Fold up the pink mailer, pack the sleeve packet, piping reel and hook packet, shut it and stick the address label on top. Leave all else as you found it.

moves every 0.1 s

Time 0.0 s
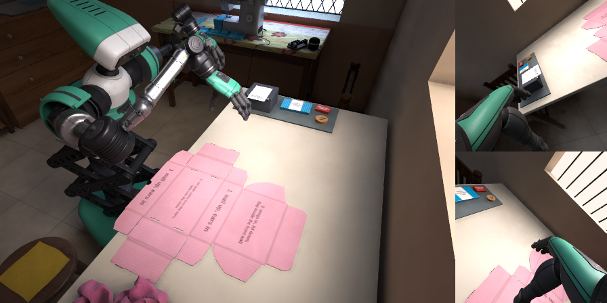C541 R502624439501600500597499474096t515488623i521606624m504606625r487607622l472604602e427612385 L480633538499600500404500527096t515512623i521394624m504394625r487393622l472396602e434638608

hold
R499497500 L499498500
R499493500e501500502 L499493500e498494501
R498487501500500499500e501497504 L499488500500500499500e496487501
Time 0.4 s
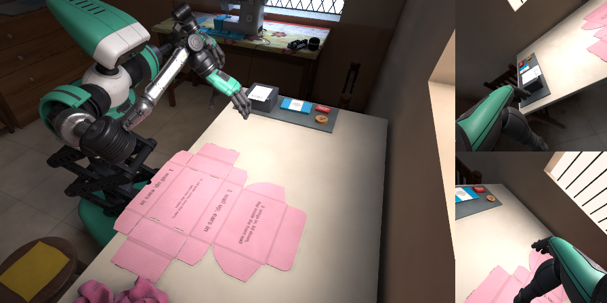C541 R502622438501600500597499474096t515488623i521606624m504606625r487607622l472604602e428612386 L480631538500600499404500527096t515512623i521394624m504394625r487393622l472396602e434636608

R498482501e499491505 L498483500e493481502
R498480500e498487506 L498481501e491476502
R499475500e496482507 L499475501e489469503
R499474501e496480508 L499473500e487463504
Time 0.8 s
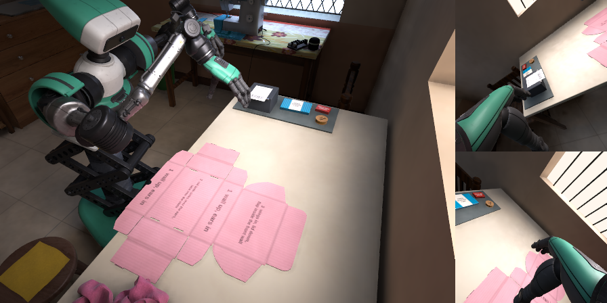C541 R501612439502600500597499474096t515488623i521606624m504606625r487607622l472604602e427607388 L479621539500600499404500527096t515512623i521394624m504394625r487393622l472396602e430625609

R499471501e496478508 L499470500e482454506
R500474500e496479507 L500474499e482457506
R500480500e495482505 L500479499500500499500e485465504
R500482499e495483505 L501481500e482462505
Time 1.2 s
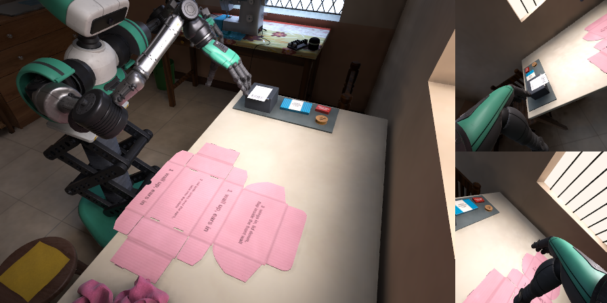C541 R501602439501600500597499474096t515488623i521606624m504606625r487607622l472604602e425597392 L479611539501600500404501527096t515512623i521394624m504394625r487393622l472396602e423607612

R500479500e495481505 L501479501e481458505
R499478500e495479505 L499477500e484460503
R500483500e495483504 L499483499499500500500e490470502
R501482500e496483505 L501481499e488465501
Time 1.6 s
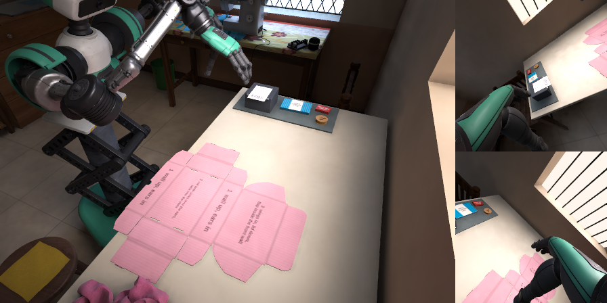C541 R501593439501600500597499474096t515488623i521606624m504606625r487607622l472604602e423589394 L479603539500600499404501527096t515512623i521394624m504394625r487393622l472396602e416591613

R501481500e495482505 L502480499e487462501
R499480500e495481505 L500480499e488461500
R499479500e496480505 L499478499500500500500e489462500
R500480500e496481505 L500479500e491464499
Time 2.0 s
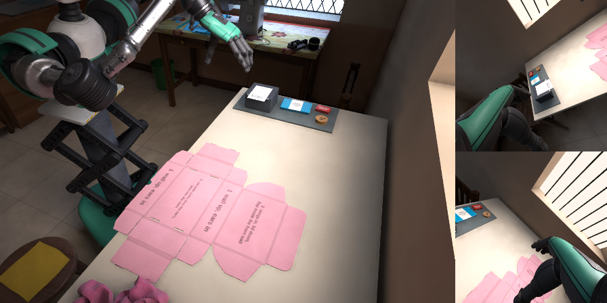C541 R501584439501600500597499474096t515488623i521606624m504606625r487607622l472604602e421581396 L479593539500600499404500527096t515512623i521394624m504394625r487393622l472396602e411573613

R501481500e497482505 L501480500e492467499
R501481500e497483505 L501481500e493470499
R500482500e497484505 L500481500e494471499
R500480500e497482505 L500480500e495470499
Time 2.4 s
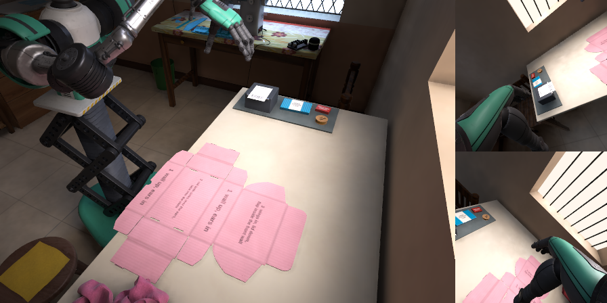C541 R501576439501600500597499474096t515488623i521606624m504606625r487607622l472604602e420573399 L479585539500600499404500527096t515512623i521394624m504394625r487393622l472396602e407559613

R500478500e497480506 L500478500500500500500e495468499
R500478500e498480506 L500477499e496468498
R501480500e498482506 L500479499e496471498
R501482500e499484506 L501481500e497473499
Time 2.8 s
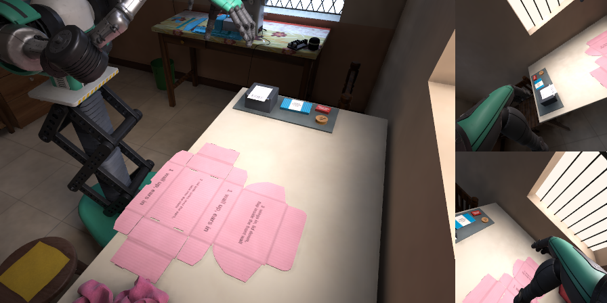C541 R501567439501600500597499474096t515488623i521606624m504606625r487607622l472604602e419565401 L479576538500600499404500527096t515512623i521394624m504394625r487393622l472396602e405546612

R501482500e499484506 L501481500e497473499
R500483499e498484505 L501483500500500500500e498474499
R500488500500500501500e499489504 L500488500e499479500
R500493500e501496505 L500492500e499487500
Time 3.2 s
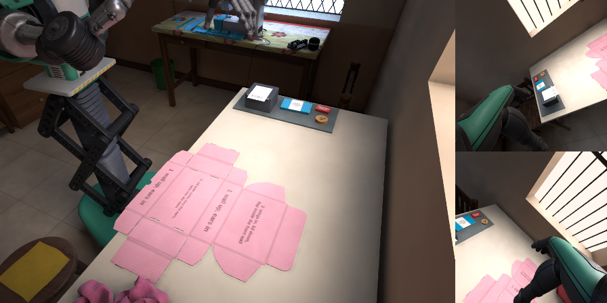C541 R502561439500600500597500474096t515488623i521606624m504606625r487607622l472604602e418559404 L480570538500600499404500527096t515512623i521394624m504394625r487393622l472396602e404535612

Re502502504 Le499495500
hold
hold
hold
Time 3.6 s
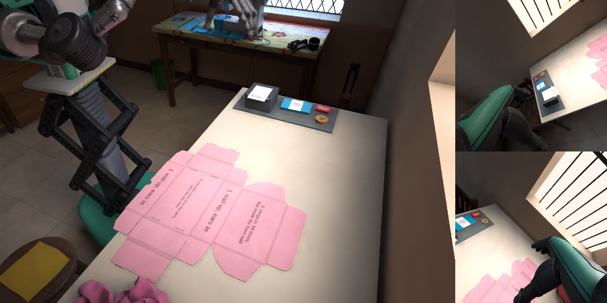C541 R502561438500600500597500474096t515488623i521606624m504606625r487607622l472604602e419560405 L480570538500600499404500527096t515512623i521394624m504394625r487393622l472396602e404534612

hold
hold
hold
B501499499
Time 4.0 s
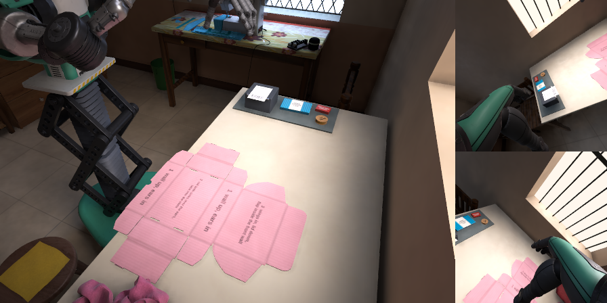C541 R502561439500600500597500474096t515488623i521606624m504606625r487607622l472604602e419559405 L480569538500600499404500527096t515512623i521394624m504394625r487393622l472396602e404534612

B503498497
B504498496
B504497496
B505497495
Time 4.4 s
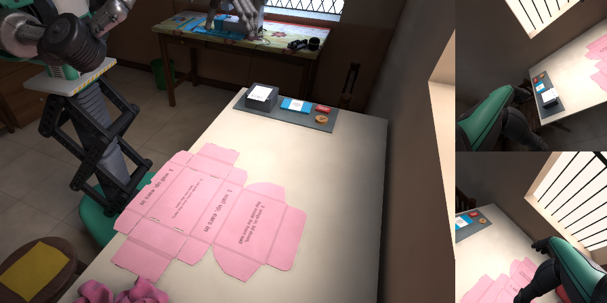C541 R502561435500600500596500473096t515488623i521606624m504606625r487607622l472604602e419559403 L482570536500600499404500528096t515512623i521394624m504394625r487393622l472396602e406534610

B506496494
R500499500 B507496493
B507495492
B508495491
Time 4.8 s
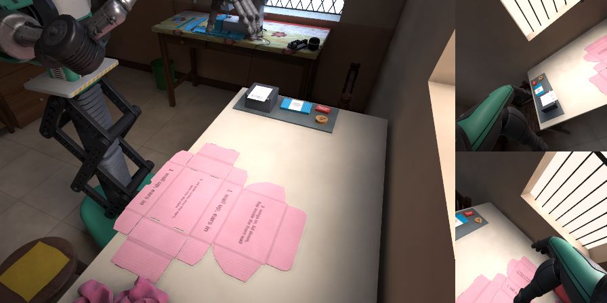C541 R503561430500600500596500471096t515488623i521606624m504606625r487607622l472604602e419559399 L485569530500600499405500530096t515512623i521394624m504394625r487393622l472396602e411534607

B508494491
B509494491
B509494491
B509495491
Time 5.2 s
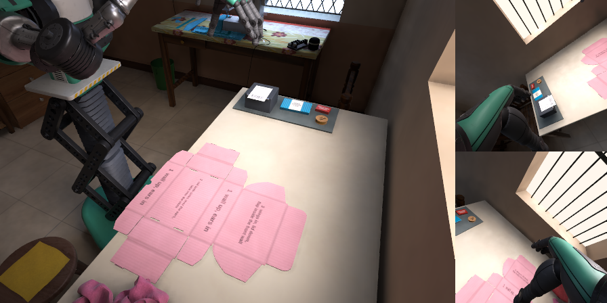C541 R505561422500600500595500468096t515488623i521606624m504606625r487607622l472604602e420559394 L489569523500600499405500532096t515512623i521394624m504394625r487393622l472396602e417534602

B509494491
B509494490
B508494491
B508495491
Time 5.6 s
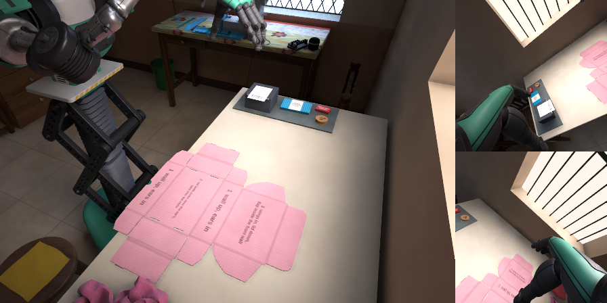C541 R506561415500600500594500466096t515488623i521606624m504606625r487607622l472604602e420559390 L493569517500600499406500535096t515512623i521394624m504394625r487393622l472396602e423534597

B508495492
B507495492
B506496493
B506497494
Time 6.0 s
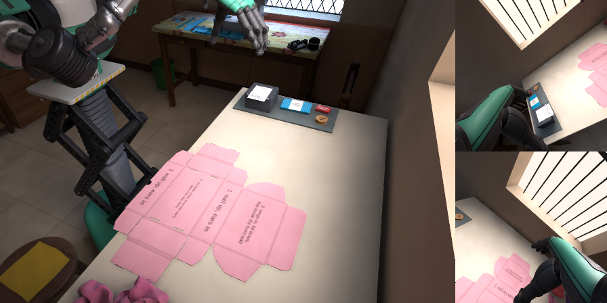C541 R506561409500600500593500464096t515488623i521606624m504606625r487607622l472604602e420559385 L495569511500600499407500537096t515512623i521394624m504394625r487393622l472396602e428534593

B505497495
B504497496
B503498497
hold
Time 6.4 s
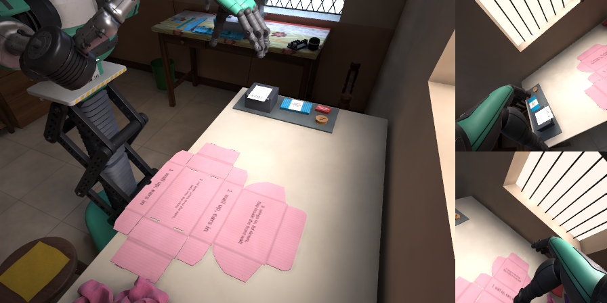C541 R506561406500600500593500463096t515488623i521606624m504606625r487607622l472604602e420559383 L497569508500600499408500538096t515512623i521394624m504394625r487393622l472396602e430534591

B501499499
hold
hold
B501500499
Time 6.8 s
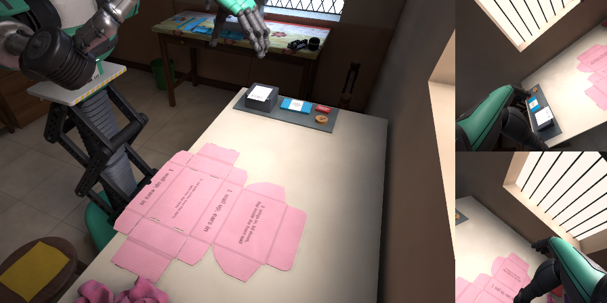C541 R506561406500600500593500463096t515488623i521606624m504606625r487607622l472604602e420559383 L497569508500600499408500538096t515512623i521394624m504394625r487393622l472396602e431534590

B502499498
B503498497
B503498497
B503498496
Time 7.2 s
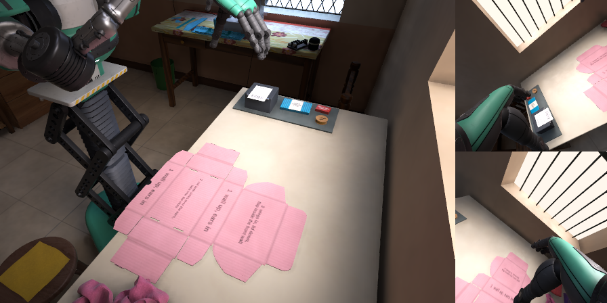C541 R507561404500600500592500462096t515488623i521606624m504606625r487607622l472604602e420559381 L498569506500600499408500539096t515512623i521394624m504394625r487393622l472396602e432534589

B504498496
B504497496
B504497496
B504497496
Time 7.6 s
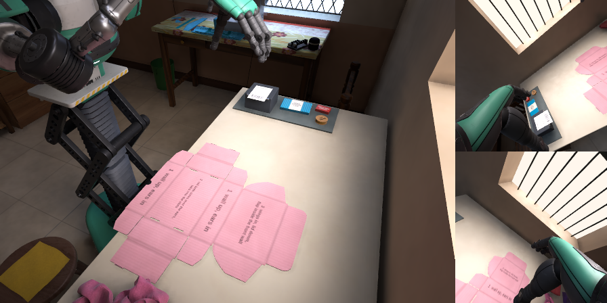C541 R507561401500600500592500461096t515488623i521606624m504606625r487607622l472604602e420559379 L499569503500600499408500540096t515512623i521394624m504394625r487393622l472396602e435534587

B505497495
B504497495
B504497495
B504498496
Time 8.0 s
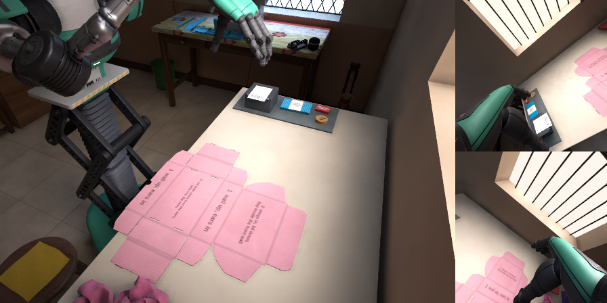C541 R507561397500600500591500459096t515488623i521606624m504606625r487607622l472604602e420559377 L501569499500600499409500542096t515512623i521394624m504394625r487393622l472396602e438534584

B504498496
L500500500 B504498496
B504498497
B498501502
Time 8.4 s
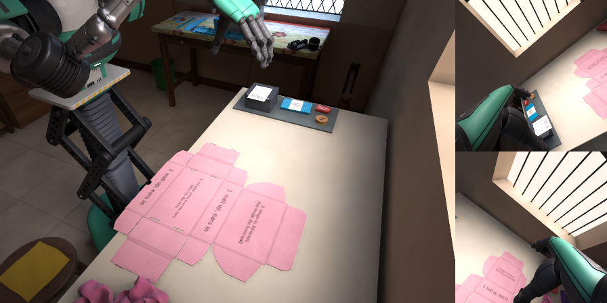C541 R507561394500600500591500458096t515488623i521606624m504606625r487607622l472604602e420559375 L503569496500600499409500542096t515512623i521394624m504394625r487393622l472396602e440534582

hold
hold
hold
hold
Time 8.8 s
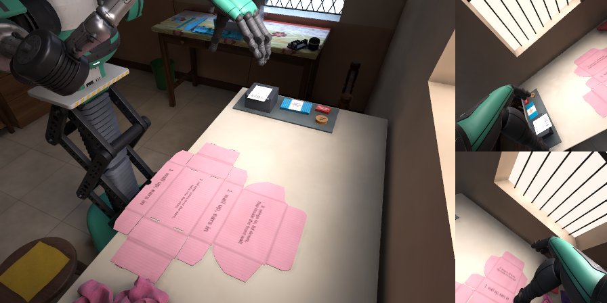C541 R506560397501600500591499459096t515488623i521606624m504606625r487607622l472604602e420559376 L501569499500600499409500542096t515512623i521394624m504394625r487393622l472396602e439534583

hold
hold
hold
hold
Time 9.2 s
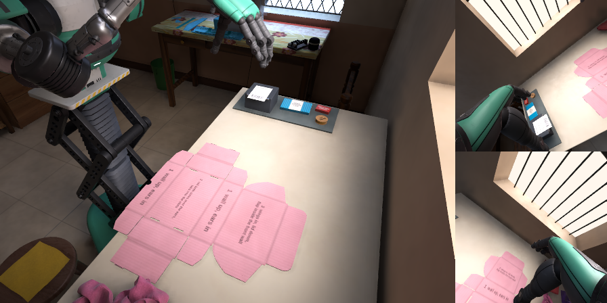C541 R507561396500600500591500459096t515488623i521606624m504606625r487607622l472604602e420559376 L502569498500600499409500542096t515512623i521394624m504394625r487393622l472396602e439534583

L499499501
hold
hold
hold
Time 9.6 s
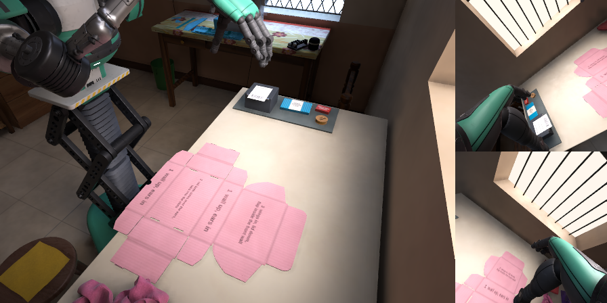C541 R507561396500600500591500459096t515488623i521606624m504606625r487607622l472604602e420559376 L502569498500600499409500542096t515512623i521394624m504394625r487393622l472396602e439534583

hold
hold
hold
B498501502
B496503505
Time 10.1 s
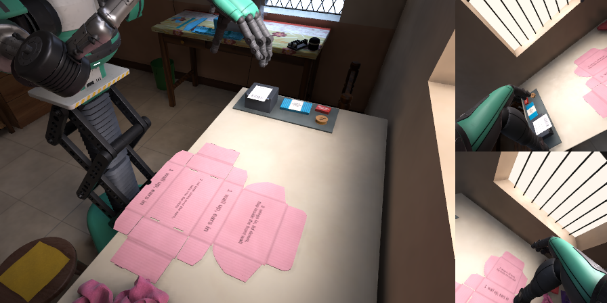C541 R507561396500600500591500459096t515488623i521606624m504606625r487607622l472604602e420559376 L501569498500600499409500542096t515512623i521394624m504394625r487393622l472396602e438534583

B495503505
B497502503
B502499498
Li501500500r500508501l500501501
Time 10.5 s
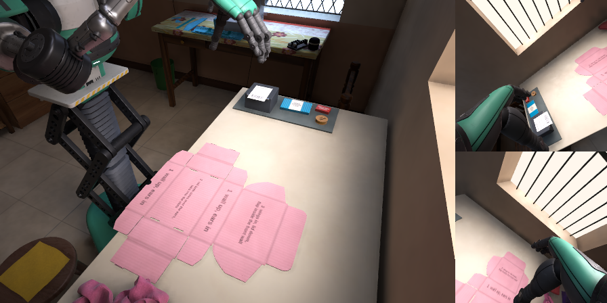C541 R506560400501600500592499460096t515488623i521606624m504606625r487607622l472604602e420559378 L500569501500600499409500541096t515512623i521394624m504394625r487393622l472396602e437534585

Li502500500m501500500r500538496l502520507
Li502500500m502500500r502563471l505552498
Lr502552450l507562471
Lr502525452l505540452
